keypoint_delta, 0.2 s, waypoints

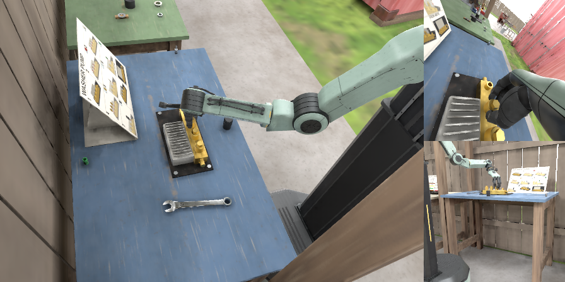R 19 889 756, -1 100 0, 19 0 98, 25, tips 19 33 149, 31 76 149, 8 78 150, -13 52 68. Base. Camera 1817, 9 80 60, 99 -11 0

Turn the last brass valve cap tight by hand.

R498499500498501519509500484t505511497i499495499m500495498r500500500 B500500500
